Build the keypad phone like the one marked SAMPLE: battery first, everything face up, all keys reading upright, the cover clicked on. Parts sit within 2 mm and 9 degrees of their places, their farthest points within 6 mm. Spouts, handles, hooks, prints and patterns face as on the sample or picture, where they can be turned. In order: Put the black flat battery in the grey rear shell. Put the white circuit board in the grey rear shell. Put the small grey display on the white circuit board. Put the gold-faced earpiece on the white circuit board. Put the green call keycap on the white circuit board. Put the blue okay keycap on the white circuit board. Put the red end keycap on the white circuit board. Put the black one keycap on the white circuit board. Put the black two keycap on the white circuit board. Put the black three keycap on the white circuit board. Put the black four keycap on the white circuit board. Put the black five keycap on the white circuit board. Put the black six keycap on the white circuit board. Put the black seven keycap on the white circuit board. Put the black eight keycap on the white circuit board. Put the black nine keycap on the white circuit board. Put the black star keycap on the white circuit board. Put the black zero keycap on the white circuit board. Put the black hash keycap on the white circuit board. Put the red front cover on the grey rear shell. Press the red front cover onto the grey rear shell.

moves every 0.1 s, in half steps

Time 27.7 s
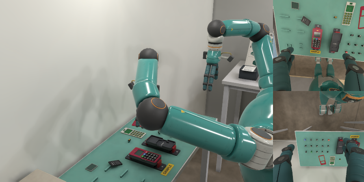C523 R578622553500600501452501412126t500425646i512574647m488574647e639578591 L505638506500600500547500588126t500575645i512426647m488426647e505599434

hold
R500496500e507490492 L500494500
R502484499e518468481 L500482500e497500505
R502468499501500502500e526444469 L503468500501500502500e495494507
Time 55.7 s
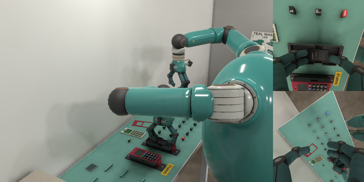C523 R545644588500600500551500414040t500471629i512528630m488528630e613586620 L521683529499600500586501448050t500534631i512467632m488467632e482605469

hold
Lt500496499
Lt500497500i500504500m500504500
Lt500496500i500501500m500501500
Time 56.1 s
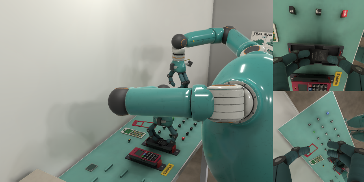C523 R545644588500600500551500414040t500471629i512528630m488528630e613586620 L521683529499600500586501448040t500529629i512472631m488472631e482605469

Lt500495499i500502499m500502499
Lt500500499i500501500m500501500
Lt500499499i500502499m500502499
L500504500i500503500m500503500
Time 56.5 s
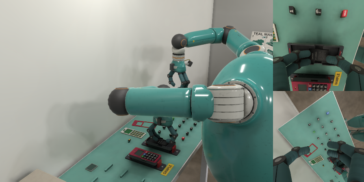C523 R545644588500600500551500414040t500471629i512528630m488528630e613586620 L521683529499600500586501448035t500526628i512474630m488474630e482605469

L500508500t500501501i500501500m500501500
L500512500t500501501m500499501
L500514500
L500514500
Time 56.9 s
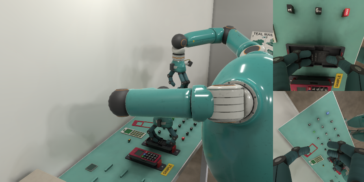C523 R545644588500600500551500414040t500471629i512528630m488528630e613586620 L521685529499600500586501448034t500527629i512475630m488475630e482606469

L500516500i500499501
L500516500
L499518498
Lt500500502
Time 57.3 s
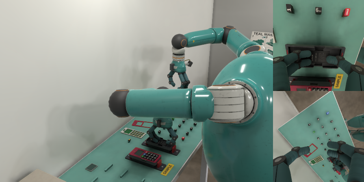C523 R545644588500600500551500414040t500471629i512528630m488528630e613586620 L521685529500600500585500448035t500527628i512475630m488475630e482607469

L500516497501500502500m500498501
Li500498502
Lm500498502
Lt500501503i500498502
Lm500497502
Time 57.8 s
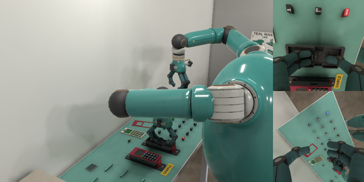C523 R545644588500600500551500414040t500471629i512528630m488528630e613586620 L521685529501600500585500448034t500527629i512475630m488475630e482607469

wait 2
L499518498i500497502m500497502
hold
L499522498
hold
L500524497
Lm500496502
hold
Li500496502
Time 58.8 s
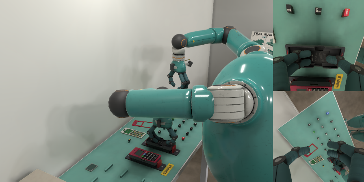C523 R545644588500600500551500414040t500471629i512528630m488528630e613586620 L521685529501600501585500448035t500527629i512475630m488475630e482607469

Lm500496503
Lt500502502
hold
Li500496503m500495503
R498500501
hold
Li500495503
R502498503 L500518497
R513498508 L499508498
R531500517 L497488502
R545502523502500499500 L489470508t500498501i500501501m500500502
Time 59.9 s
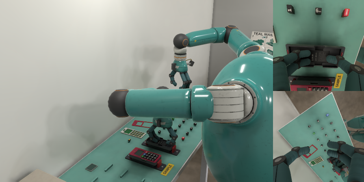C523 R548644589500600500551500414040t500471629i512528630m488528630e617585620 L521685529500600500585500448037t500527630i512473631m488473631e482606469

R553506523 L472468529t500497498i500504498m500504498
R550514522 L452482552t500495497i500506497m500506497
R533516517 L431494575t500500499i500502499m500502499
R517510509 L417500589499498498500t500499499i500502499m500502499
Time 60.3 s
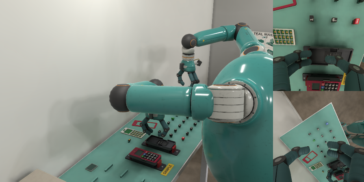C523 R559646594500600501551500414040t500471629i512528630m488528630e629582619 L511679540500600500585501448031t500524629i512476630m488476630e483603473

L409506595t500499499m500502499
L415514590t500500501i500501500m500501500
L427528576t500501500i500501500m500501500
L444540558t500500501i500500501m500500501
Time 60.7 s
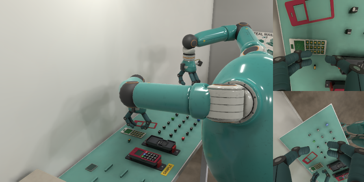C523 R559646594500600500551500414040t500471629i512528630m488528630e630582619 L493682558501600499586499449030t500524629i512477630m488477630e492607486

L467542535501498502500
L487536515
L496522505
L500510500
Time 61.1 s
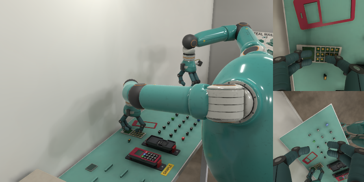C523 R559646594500600500551500414040t500471629i512528630m488528630e630582619 L488689563501600500586499450030t500524630i512477631m488477631e498611492

R500502500 L500504500
hold
hold
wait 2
L502502499
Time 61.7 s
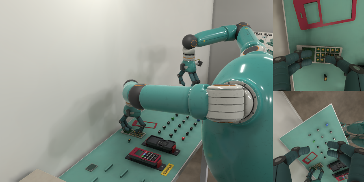C523 R559646594500600500551500414040t500471629i512528630m488528630e630582619 L488689563500600500586500450030t500524630i512477631m488477631e498612492

L503506498
L502510499
L502514499
L502512499
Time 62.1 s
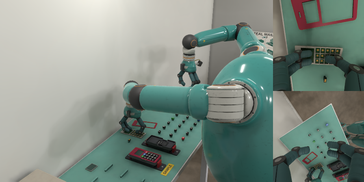C523 R559646594500600500551500414040t500471629i512528630m488528630e630582619 L488691563500600500586500450029t500524630i512477631m488477631e498613492

L500508500t500496500i500505500m500504500
Lt500495500m500505500
Lt500499500i500505500m500505500
Lt500503501i500501500m500505500
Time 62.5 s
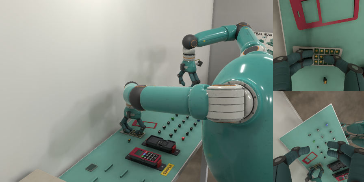C523 R559646594500600500551500414040t500471629i512528630m488528630e630582619 L488692563500600500586500450023t500521629i512480631m488480631e498613492

Lt500500499i500502499m500501499
Lt500497498i500502498m500501498
Lt500496498i500503498
L500494500t500495499m500502499
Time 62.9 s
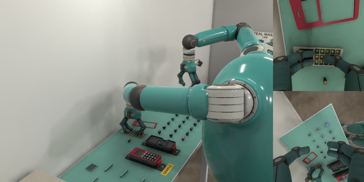C523 R559647594500600500551500414040t500471629i512528630m488528630e630582619 L489692563500600500586500450023t500522629i512481630m488481630e498613492

L502482496t500496499
L510458487i500504499
L525442473500502500500
L545448453
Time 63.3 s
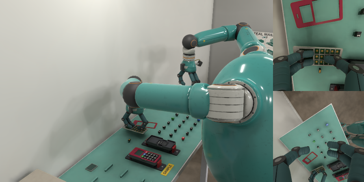C523 R559646594500600500551500414040t500471629i512528630m488528630e630582619 L491684560500600500586500449023t500521629i512481631m488481630e493608488

L562464433
L577480416
L589492405500502500500
L585502407
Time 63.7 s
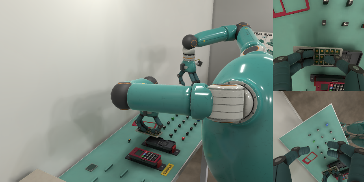C523 R559646594500600500551500414040t500471629i512528630m488528630e630582619 L507678543499600501586501448023t500521629i512481631m488481630e484603474

L577506419
L556512442
L531516469
L513514488
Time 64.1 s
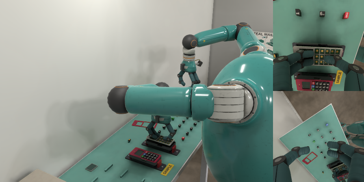C523 R559646594500600500551500414040t500471629i512528630m488528630e630582619 L519681530499600501586501448023t500521629i512481631m488481630e481604469

hold
hold
L500500500
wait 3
L498502501499502498500
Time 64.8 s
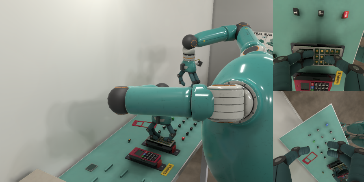C523 R559646594500600500551500414040t500471629i512528630m488528630e630582619 L520681530499600500586501448023t500521629i512481631m488481630e482604469

L498504501
L498508501500500497500
L500512500500500497500
L500512500
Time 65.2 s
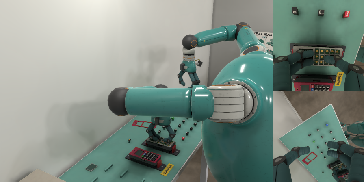C523 R559646594500600500551500414040t500471629i512528630m488528630e630582619 L520683530501600500585499448023t500521629i512481631m488481630e482605468

L500510500
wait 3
Lt500498499i500502499m500501500
Lt500500499i500501500m500501500
Lt500502500i500498500m500498500
hold
Li500497500
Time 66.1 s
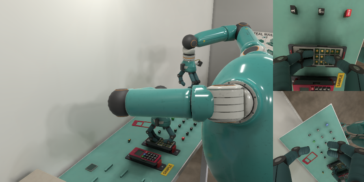C523 R559646594500600500551500414040t500471629i512528630m488528630e630582619 L520684530501600500585499447024t500522629i512481631m488481630e482606468

hold
L498498501i500499500
L497490500
L489480496
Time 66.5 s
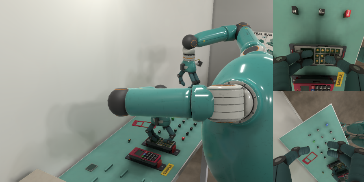C523 R559647594500600500551500414040t500471629i512528630m488528630e630582619 L519683530501600500585499447027t500523629i512479631m488479630e482606468

L473472488t500499500
L446474476t500502500i500497500m500496500
L417486463500502500500
L394496453
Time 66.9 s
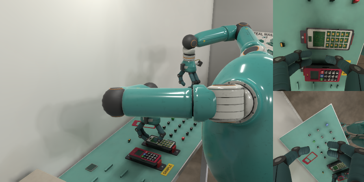C523 R559647594500600500551500414040t500471629i512528630m488528630e630582619 L505679524501600500585499447031t500525629i512476631m488476630e478601459

L383500448500502500500
L379500446t500501500
L379500446498502501500
L379500446
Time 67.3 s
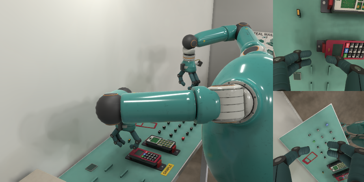C523 R559646594500600500551500414040t500471629i512528630m488528630e630582619 L478678512501600500584499446033t500526629i512476631m488475631e475599442

L380500448501502502500
L383508448501504502500
L386518449
L406530459
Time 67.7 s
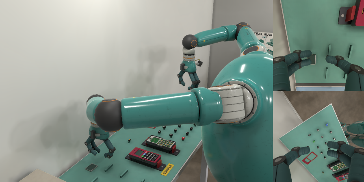C523 R559646594500600500551500414040t500471629i512528630m488528630e630582619 L453681500501600500583499444033t500526629i512476631m488475630e475599433

L430542471
L459542483500502503500
L482532493
L496520498
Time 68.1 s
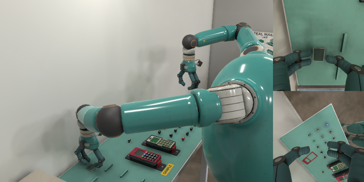C523 R559646594500600500551500414040t500471629i512528630m488528630e630582619 L445689497500600500583500444033t500526629i512476631m488475631e476604434

L500510500
hold
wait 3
L500500500
L499504498
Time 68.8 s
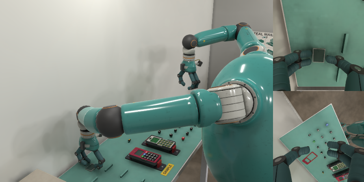C523 R559646594500600500551500414040t500471629i512528630m488528630e630582619 L445690497500600500583500444033t500526629i512476631m488475630e476605434

L499508498
L500512500e499500506
L500510500
Lt500495500i500505500m500504500
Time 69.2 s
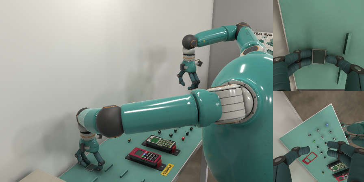C523 R559647594500600500551500414040t500471629i512528630m488528630e630582619 L445692497500600500583500444033t500526629i512476631m488476630e476605435

Lm500505500
Lt500498500i500501500m500502500
Lt500499499i500501499m500501499
Lt500498498i500502498m500501499
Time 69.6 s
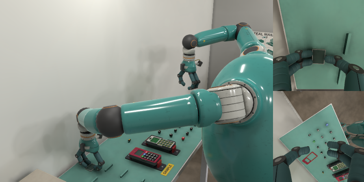C523 R559646594500600500551500414040t500471629i512528630m488528630e630582619 L445692497500600500583500444026t500522629i512479630m488479630e476605435

L500492500t500498499i500502499
L504480502i500502500m500502500
L516460508t500497500
L532446516t500497499i500503499
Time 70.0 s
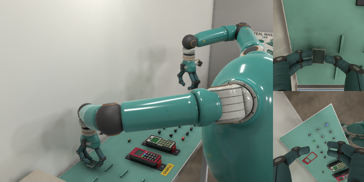C523 R559647594500600500551500414040t500471629i512528630m488528630e630582619 L448686498500600500583500444026t500522629i512479631m488479630e475603434

L560450532500498500500
L586468547m500503499
L605484558499498498500
L616496563i500503499
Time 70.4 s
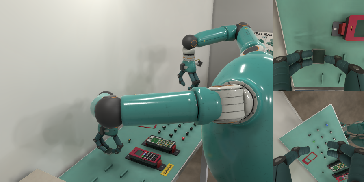C523 R559647594500600500551500414040t500471629i512528630m488528630e630582619 L467679509500600500583500445026t500522629i512479631m488479630e475599437

L618500563500498500500
L616500563500496500500
L617500564e510504576
L617500564
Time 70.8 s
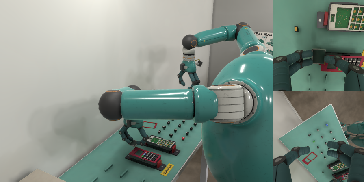C523 R559646594500600500551500414040t500471629i512528630m488528630e630582619 L490680521500600500584500446026t500522629i512479631m488479630e476600451

L609502558500498500500
L598506553
L572510538502498499500
L545514523
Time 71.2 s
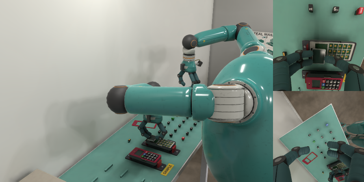C523 R559647594500600500551500414040t500471629i512528630m488528630e630582619 L510681533500600500585500447026t500522629i512479631m488479630e481603467

L520512510
L505508504
hold
hold
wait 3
